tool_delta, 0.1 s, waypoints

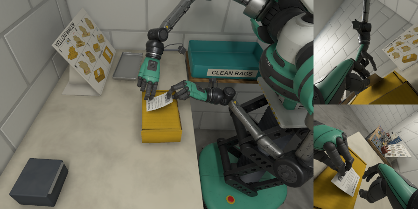R -22 536 621, -21 98 -1, -4 -2 -100, 30, tips 15 25 124, 24 69 126, 6 69 126, -10 40 66, -21 39 60. L 64 552 622, -86 51 -4, 51 86 2, 0, tips 15 -42 124, 23 -53 125, 6 -54 124, -10 -43 56, -22 -42 51. Base. Camera 670, 1 69 72, 100 -2 0

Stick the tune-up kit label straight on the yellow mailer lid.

R502507504500500500499t500500500i500500500m500500500r500500499l500500500 L500509500500500500500t501491497i499505498m499504498r500501500l501501500 B500501500
